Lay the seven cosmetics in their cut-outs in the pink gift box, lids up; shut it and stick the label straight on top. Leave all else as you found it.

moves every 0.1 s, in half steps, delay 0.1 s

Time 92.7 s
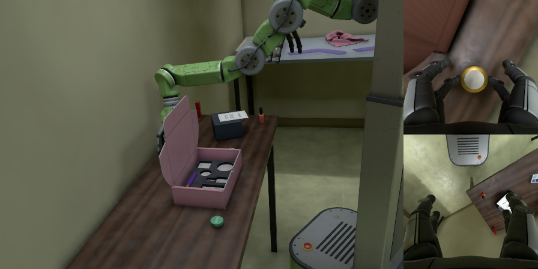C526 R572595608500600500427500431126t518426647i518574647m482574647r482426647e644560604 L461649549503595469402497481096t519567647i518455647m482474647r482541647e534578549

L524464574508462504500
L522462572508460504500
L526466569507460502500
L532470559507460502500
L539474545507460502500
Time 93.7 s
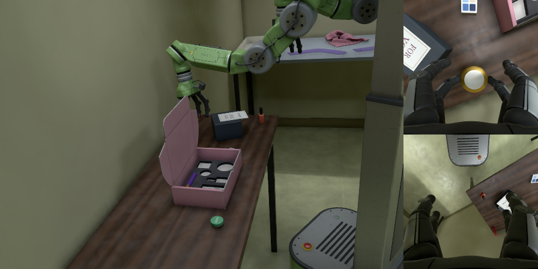C526 R572595608500600500427500431126t518426647i518574647m482574647r482426647e644560604 L482637573513598487438498422096t519567647i518455647m482474647r482541647e546582550

L583502472505460496500
L579506464505460496500
L574506458503458495500
L566506451502460493500
L554506443502460493500
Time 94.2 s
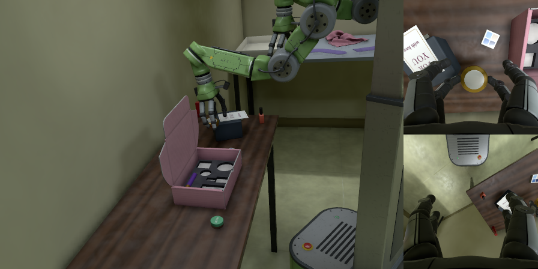C526 R572595608500600500427500432126t518426647i518574647m482574647r482426647e644560604 L501638564519598496470502405096t519567647i518455647m482474647r482541647e564586541

L535506435501460494500
L518504426501460494500
L504502419499462493500
L496500416501462492500
L490498415500462490500
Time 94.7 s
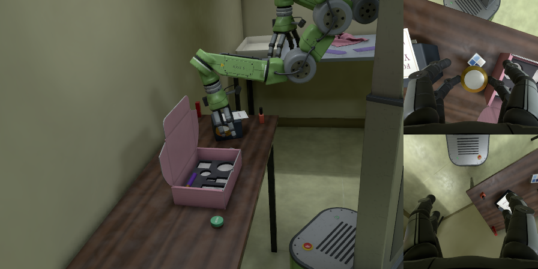C526 R572595608500600500427500432126t518426647i518574647m482574647r482426647e644560604 L507639546524597505505504400096t519567647i518455647m482474647r482541647e568585536

L492500414498462491500
L493500418497462493500
L495500424497466493500
L494498435497472493500
L495498450498478494500
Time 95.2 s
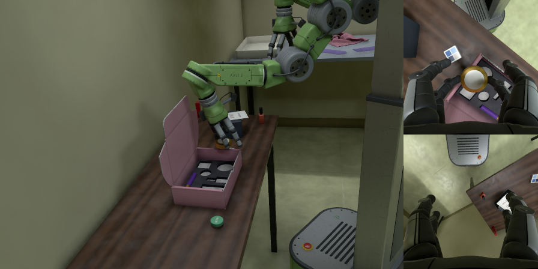C526 R572595608500600500427500431126t518426647i518574647m482574647r482426647e644560604 L505639526529595513537502407096t519567647i518455647m482474647r482541647e562582531

L498496466499484496500
L501498479497490497500
hold
L502498499
hold
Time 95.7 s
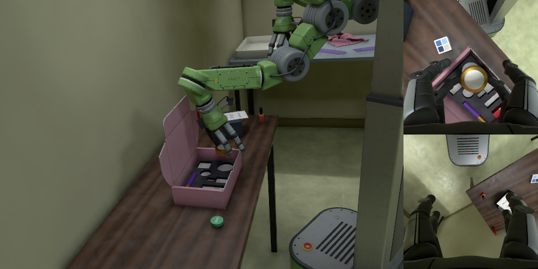C526 R572595608500600500427500431126t518426647i518574647m482574647r482426647e644560604 L504639519530594515547499412096t519567647i518455647m482474647r482541647e560581530

hold
hold
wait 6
L503504500
L503512500502500499500
L503524503
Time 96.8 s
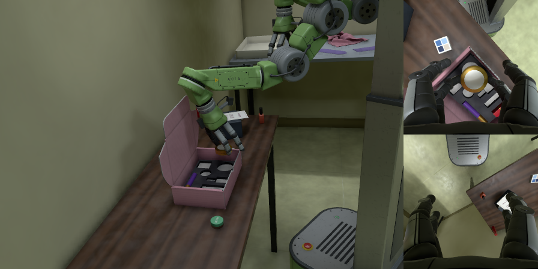C526 R572595608500600500427500431126t518426647i518574647m482574647r482426647e644560604 L504640519530594515546499411096t519567647i518455647m482474647r482541647e559582530

L501532504503498500500e497508500
L501538504
L503540503
L503536503500500500500
L503528503
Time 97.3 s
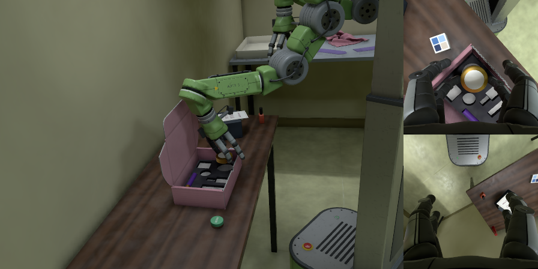C526 R572595608500600500427500431126t518426647i518574647m482574647r482426647e644560604 L504650520531593517547501412096t519567647i518455647m482474647r482541647e558584529

L504518502m500502500r500498500
L503512500m500503500r500496500
Lm500505499r500494500
Lm500507498r500492500
Lm500508498r500490499
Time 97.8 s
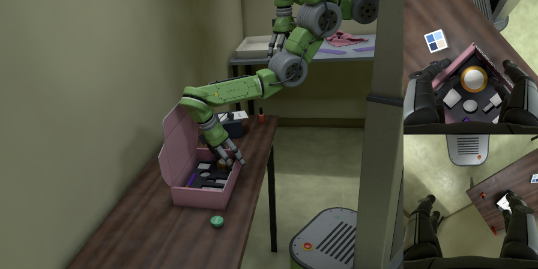C526 R572595608500600500427500431126t518426647i518574647m482574647r482426647e644560604 L504654520531593517547501412096t519567647i518455647m482473647r482541647e558585529

Lm500509498r500490499
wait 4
L502500499
L500502497
L502504496
L503504497
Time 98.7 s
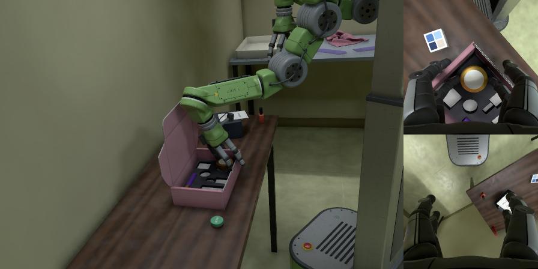C526 R572595608500600500427500432126t518426647i518574647m482574647r482426647e644560604 L503654520531593517547500412096t519567647i518455647m482473647r482541647e558585529

L503504500m500504499r500498500
Li500502499m500505498r500496499
Li500503499m500507498r500495499
Lm500508498r500493499
Lm500510497r500490499
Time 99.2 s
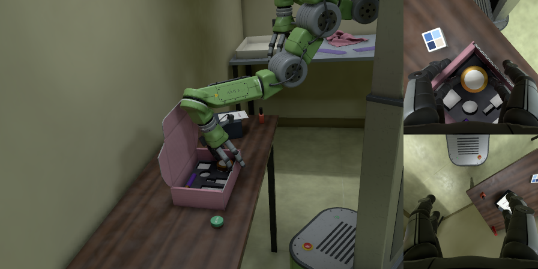C526 R572595608500600500427500432126t518426647i518574647m482574647r482426647e644560604 L504655520531594517547500412095t519567647i518456646m482474647r482542646e558585529

Lm500506498r500502500
Li500502500m500504498r500508500
Li500501501m500502499r500512499
Lm500498500r500512499
Li500500502m500494502r500508500
Li500499502m500495502r500499501
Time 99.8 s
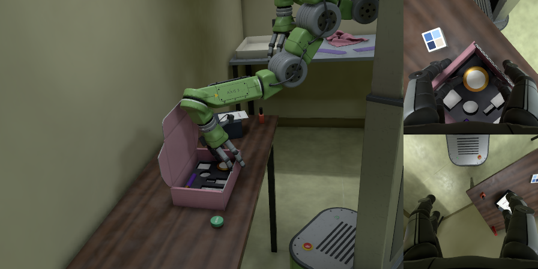C526 R572595608500600500427500431126t518426647i518574647m482574647r482426647e644560604 L504655520531594517547500412095t519567647i518456647m482475645r482554646e558585529

Li500499501m500498501r500494501
Li500500499m500499500
Lr500496500
Lr500497500
Lr500496499
Lr500495499
Lr500497500
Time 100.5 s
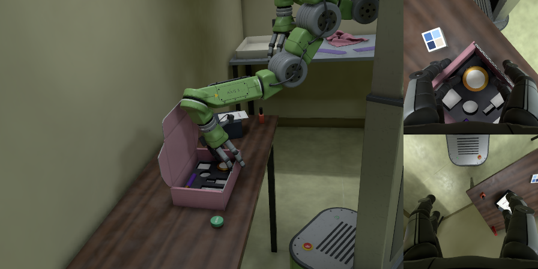C526 R572595608500600500427500431126t518426647i518574647m482574647r482426647e644560604 L504655520531594517547500412095t519567647i518456647m482472647r482546646e558585529

Lm500500501r500501501
L502496499
L502492499r500502500
L502480499
L502466496m500500499
L501444492i500500499
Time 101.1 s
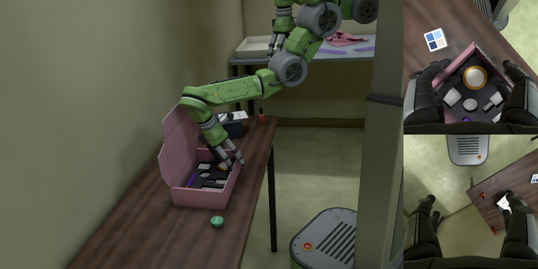C526 R572595608500600500427500432126t518426647i518574647m482574647r482426647e644560604 L503651520531594517547500412096t519567647i518455647m482472647r482548646e558585529

L500424490i500501498
L501420492i500500499r500501500
L501426494m500499500
L502442496i500500501
L502460499i500500501m500499500
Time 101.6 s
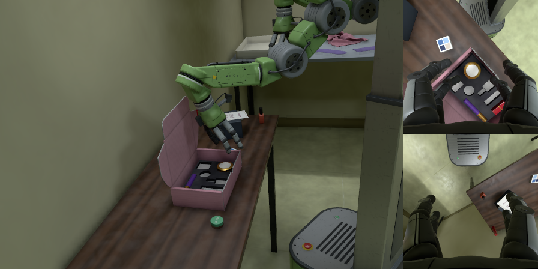C526 R572595608500600500427500432126t518426647i518574647m482574647r482426647e644560604 L503633518530594517547501412096t519567647i518456646m482472646r482548646e558576529

L503480500
Lm500499500
hold
hold
B500501501
B502504508
